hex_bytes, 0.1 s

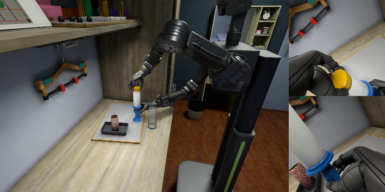R -43 558 882, -60 26 -76, -78 0 62, 18, tips 13 21 105, 21 52 106, 6 53 105, -9 36 47, -18 35 43. L -43 390 878, 1 100 -1, 100 -1 5, 35, tips 13 -16 104, 20 -63 105, 5 -63 105, -8 -34 53, -18 -33 48. Base. Camera 634, 0 45 89, 100 -1 0

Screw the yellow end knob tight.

800800800800800800F5F8008008008008008008008008008008008008008008008008008007F97FEA7FC1E8008008008008008008008008008018017EE800800800800800800
